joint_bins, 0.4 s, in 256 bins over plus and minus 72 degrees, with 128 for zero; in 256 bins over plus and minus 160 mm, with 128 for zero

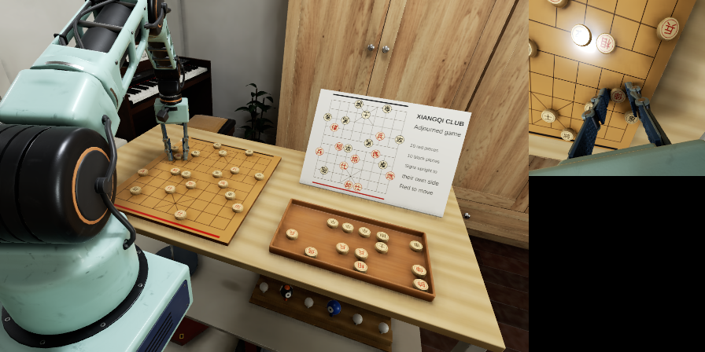R joints -20 64 8 62 -9 54 -2, 616 263 806, 0 0 -100, -50 86 0, 35. Torso joints 364. Base. Camera -115 -260 1306, 80 23 -55, 32 -95 6

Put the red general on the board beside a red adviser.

131 118 128 138 129 128 128 65 128 128 128 128
